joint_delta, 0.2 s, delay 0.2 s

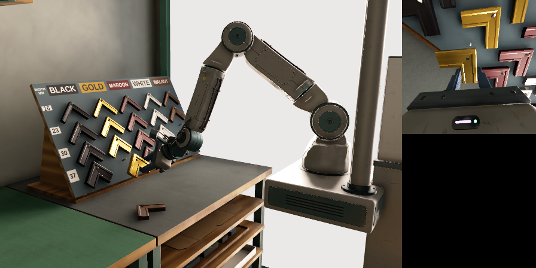R joints -19 46 16 118 -139 50 -69, 620 238 68, 85 2 -52, 39 -70 61, 36. Torso joints 510. Camera -277 1203 449, 55 -81 -20, -82 -57 1

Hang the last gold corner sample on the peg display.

R508520493491460530526490
